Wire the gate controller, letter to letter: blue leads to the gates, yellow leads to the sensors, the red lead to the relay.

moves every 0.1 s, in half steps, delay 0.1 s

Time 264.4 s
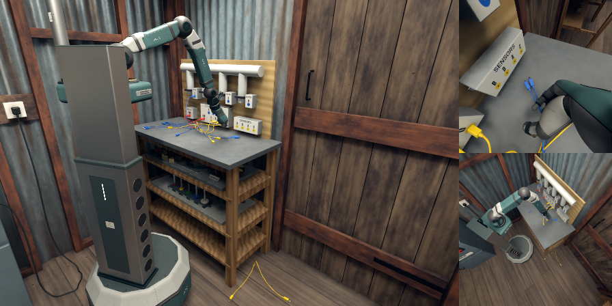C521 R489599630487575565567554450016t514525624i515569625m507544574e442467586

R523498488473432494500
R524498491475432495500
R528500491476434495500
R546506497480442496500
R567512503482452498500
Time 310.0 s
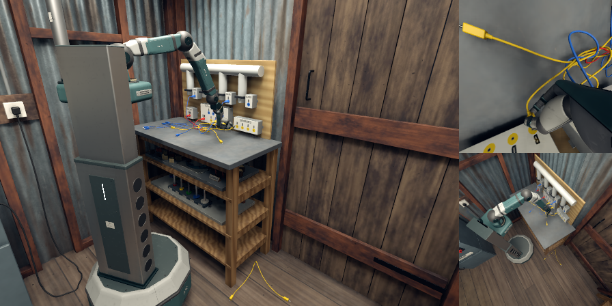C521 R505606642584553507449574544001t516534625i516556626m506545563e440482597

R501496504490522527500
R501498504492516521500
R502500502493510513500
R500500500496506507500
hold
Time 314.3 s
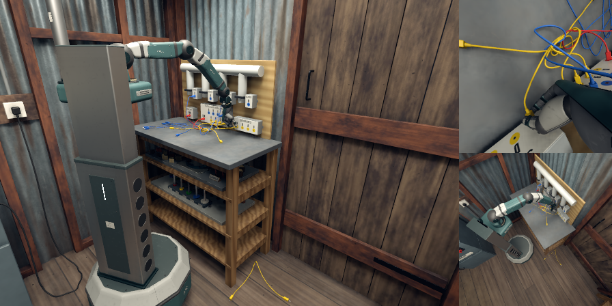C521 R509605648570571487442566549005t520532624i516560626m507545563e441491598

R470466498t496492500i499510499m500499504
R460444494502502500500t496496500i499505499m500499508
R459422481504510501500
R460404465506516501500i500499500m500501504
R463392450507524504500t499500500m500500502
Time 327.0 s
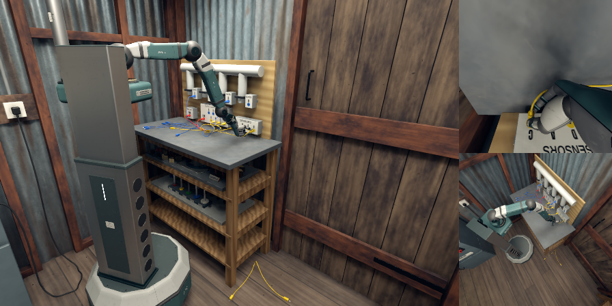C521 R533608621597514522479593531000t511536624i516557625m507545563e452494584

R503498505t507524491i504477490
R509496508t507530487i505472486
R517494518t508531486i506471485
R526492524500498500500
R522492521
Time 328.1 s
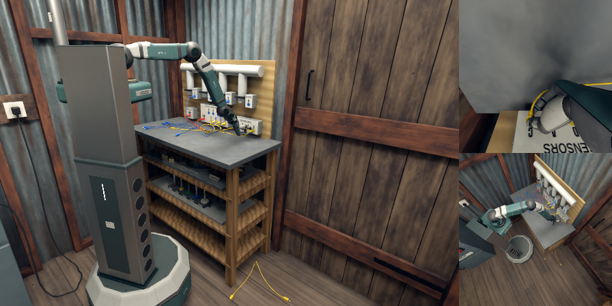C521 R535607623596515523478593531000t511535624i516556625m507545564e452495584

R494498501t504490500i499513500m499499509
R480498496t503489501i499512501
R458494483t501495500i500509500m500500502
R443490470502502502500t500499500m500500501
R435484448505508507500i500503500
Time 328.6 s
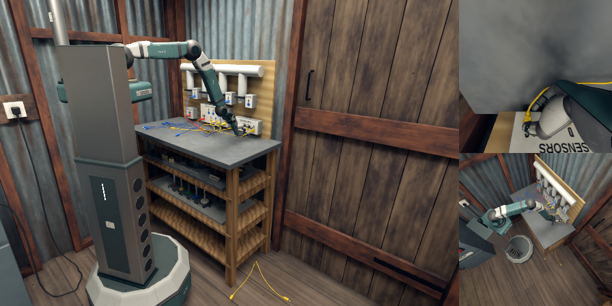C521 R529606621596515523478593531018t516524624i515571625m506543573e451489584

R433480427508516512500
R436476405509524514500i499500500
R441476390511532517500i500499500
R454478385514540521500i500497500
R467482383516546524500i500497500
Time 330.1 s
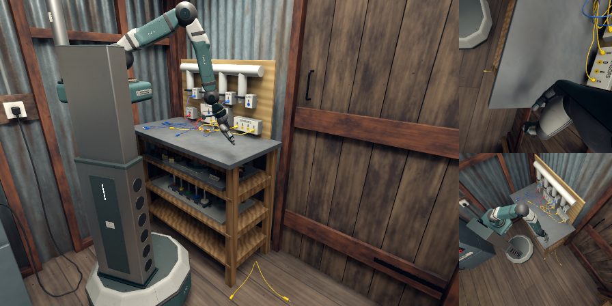C521 R502597534542569441518558579016t516525624i515569625m506543574e451459541

R488490379516562513500
R486490391512554511500
R486492418509540506500
R491494445505526503500
R494498470502512502500
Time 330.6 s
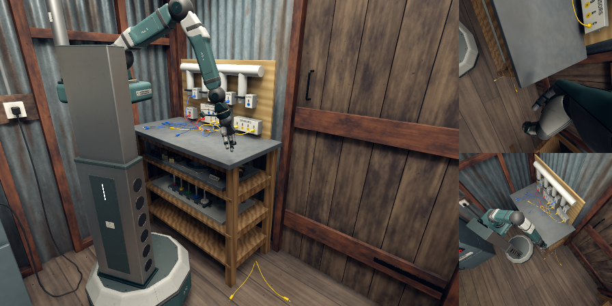C521 R498595508505578438549552570016t516525624i515569625m506543574e449458526

hold
R500500498500500500500
R500500500
hold
B499500505
B498500513
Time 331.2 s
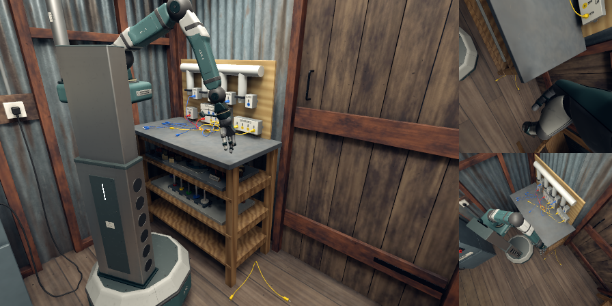C521 R497595506503579438550552569016t516525624i515569625m506543574e449458525

B496500523
B494500532
B492500540
R500500500 B490500549
R500500502 B489499556
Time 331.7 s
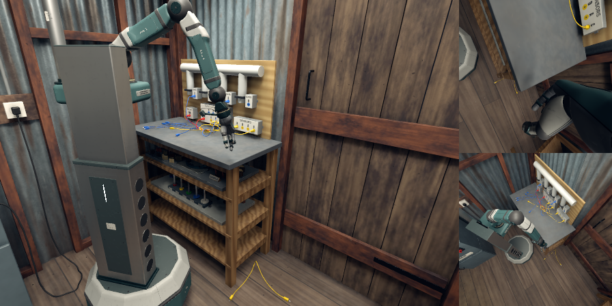C521 R498595516509579439543552574016t516525624i515569625m506543574e448458531

B488499563
B487499568
B486499573
B485499578
B484499581
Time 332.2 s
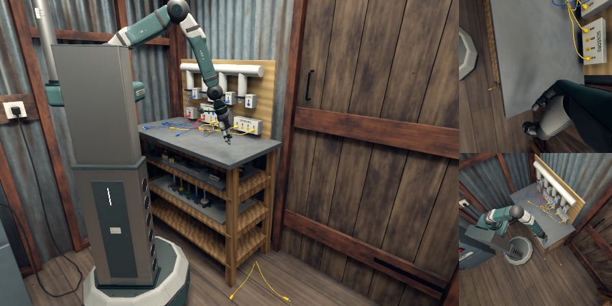C521 R496595541524579443523552582016t516525624i515569625m506543574e443458543

R500500502 B484499583
B484499584
B484498585
B484498584
B485499580
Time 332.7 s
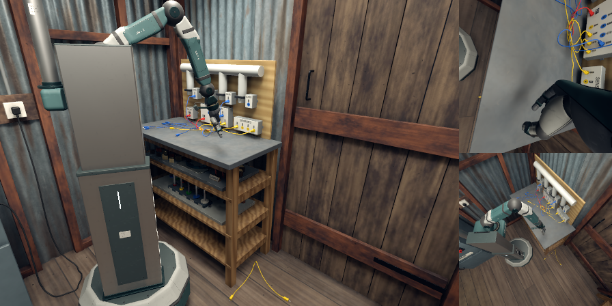C521 R484595569540579453497552585016t516525624i515569625m506543574e433458556

B485499576
B486499573
B487499569
B488499562
B489499554
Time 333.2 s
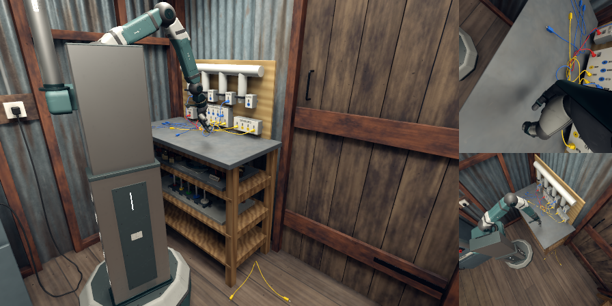C521 R468595590551579466474552582016t516525624i515569625m506543574e423458563

R502500500 B491499547
B493499539
R500500500 B494499530
B496499521
B498499511
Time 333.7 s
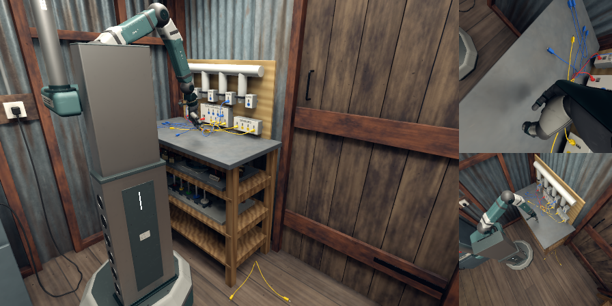C521 R457595599556579474463552577016t516525624i515569625m506543574e417458566

R502498498 B498499504
R500500500 B494499500
B486499500
B478499499
B470500497
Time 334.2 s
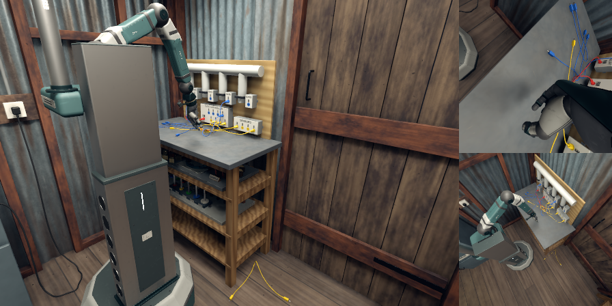C521 R458595598556579475461552576016t516525624i515569625m506543574e420458562

B463500495
B456500496
B449500497
B443500497
B439500497
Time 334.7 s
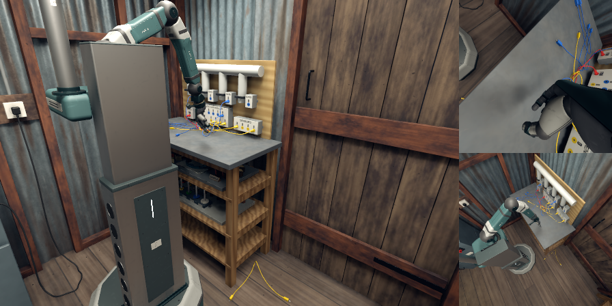C521 R474595582556579475461552576016t516525624i515569625m506543574e437458545

B436500497
B432501497
B429501498
B427501499
B426500500
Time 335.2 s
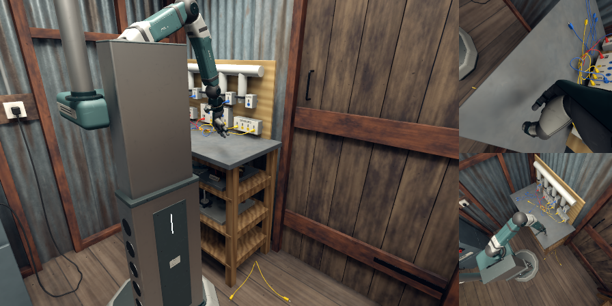C521 R500595556556579474462552576016t516525624i515569625m506543574e463458519

B426500500
B428500500
B430500499
B433500500
B435500500
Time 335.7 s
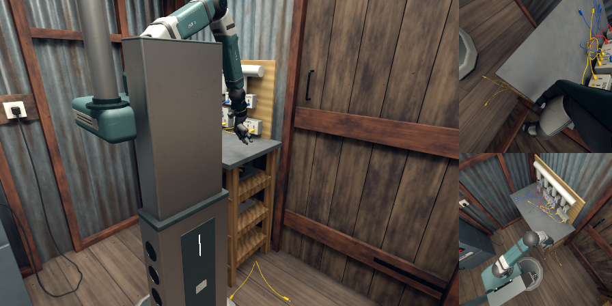C521 R527595529556579474462552576016t516525624i515569625m506543574e490458492

B440500500
B445500500
B452500500
B458500500
B465500500
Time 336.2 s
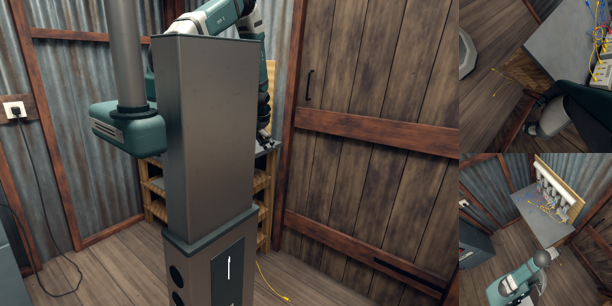C521 R548595508556579474462552576016t516525624i515569625m506543574e510458473

B472500500
B479500500
B487500500
hold
hold
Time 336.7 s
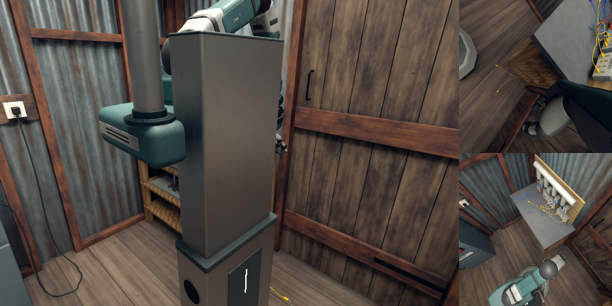C521 R556595500556579474462552577016t516525624i515569625m506543574e517458466

hold
hold
hold
hold
hold
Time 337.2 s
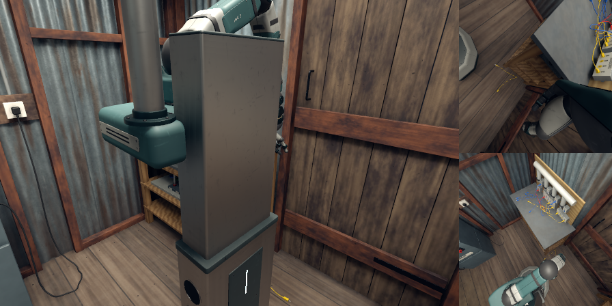C521 R556595500556579474462552576016t516525624i515569625m506543574e516458466

hold
Rt499496501i499506501
Rt499484502i499519502
Rt500472501i500529500
Rt500469498i501528497
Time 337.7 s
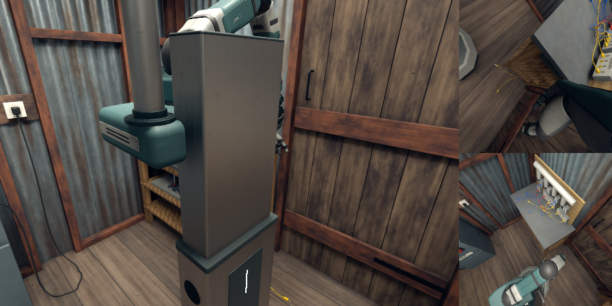C521 R556595500556579474462552576033t515515626i514582627m506543574e516458466

Ri501518497
Rt500489497
hold
hold
hold
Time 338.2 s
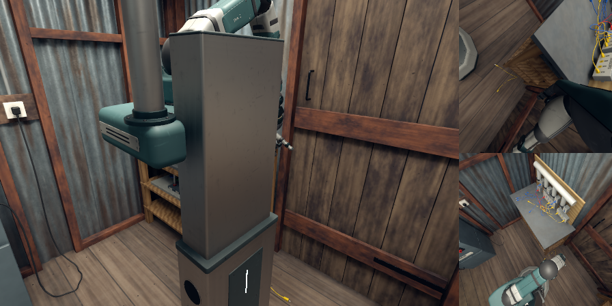C521 R556595500556579474462552576071t515488623i515604624m506543574e516458466

hold
hold
R501506504502506500500t500515501i500490501
R504512511506514501500t500517499i500487501
R506522522511526504500t500515496i500488499
R507532528515538505500t500511490i500488489
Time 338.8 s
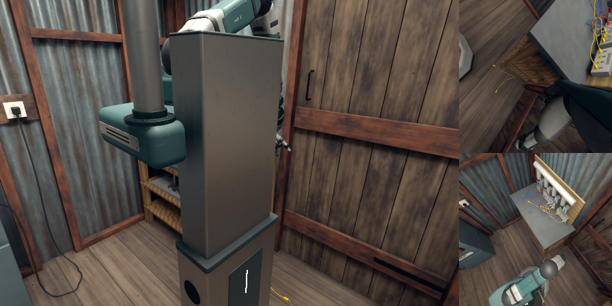C521 R556598502552581472469548582048t515504622i515591625m506543574e517460467

R509538535521544508500t501512485i501487483
R511542537523548509500t501512487i501490485
R510542539523548509500t501513492i501491492
R508542538525548509500t501509497i501490498
R509542537526548511500t501511499i501488500
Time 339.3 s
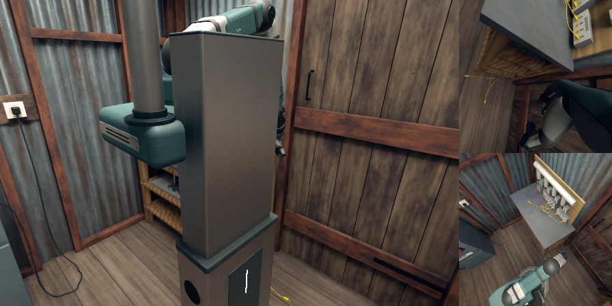C521 R559609512532590471505529595020t517523606i517572607m506543574e520472472

R509544535526548511500t501507500i500495500
R511544535526548513500i501495500
R511542535528546514500t500500501i500499500
R509542535528546514500t500497499i501495498m500500499
R509542535530546514500t500499500i500498500m500500501
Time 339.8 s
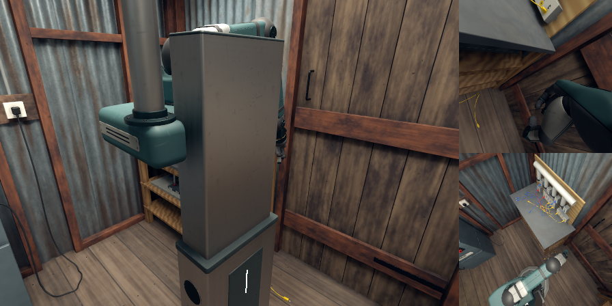C521 R561621521510598484544510589010t517529607i518564607m506543574e523485475

R509544535530546514500t500503498i500496499m500501500
R510544533529544516500t501510496i502491496m500500498
R510542531527540516500t500502499i500498499m500501500
R509536526526536513500t500499502i499504502m500500501
R506528520520528510500
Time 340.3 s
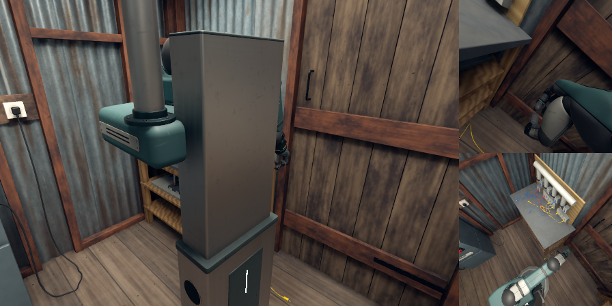C521 R563632531493599508574499567004t518533605i518560606m506544573e524500476

R503518513513518507500
R501508504505508503500t500499500
R500502502502502500500
hold
hold
hold
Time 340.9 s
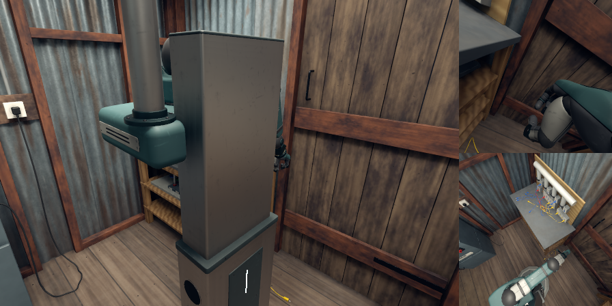C521 R563635533491598515579498561008t518531606i518563608m506544574e524504476

R500502498
R500508498e500508500
R500516500e500518500
R500524500e500524500
R500530500e500530500
R500538500e500538500
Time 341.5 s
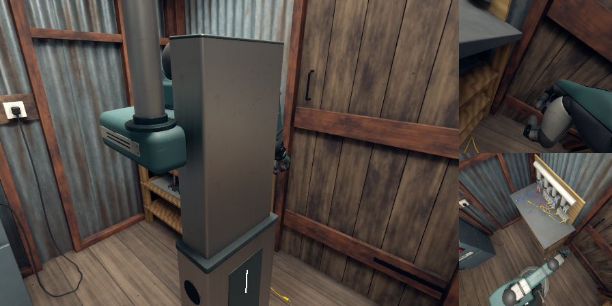C521 R563640533491598515579498561008t518531606i518563608m506544574e524509476

R500544500e500544500
R498548500e500548500
R500550500e500550500
R500548500e500548500
R500544500e500544500
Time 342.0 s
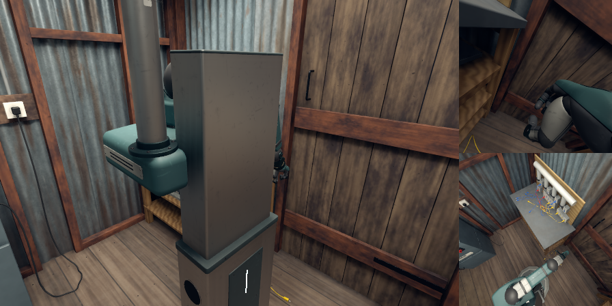C521 R563652533491598515579498561008t518531606i518563608m506544574e524522476

R500540500e500542500
R500538500e500538500
R500536500e500536500
R500536500e500536500
R500536500e500536500
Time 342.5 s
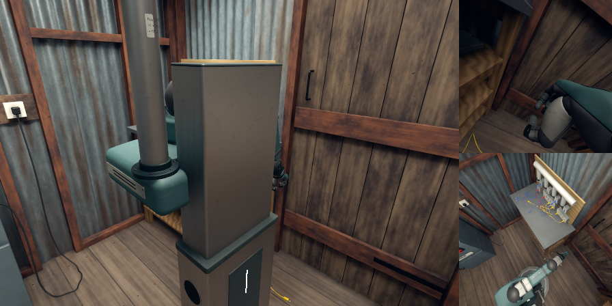C521 R563663533491598515579498561008t518531606i518563608m506544574e524532476

R500536500e500538500
R500534500e500534500
R500532500e500532500
R500532500e500532500
R500530500e502530500
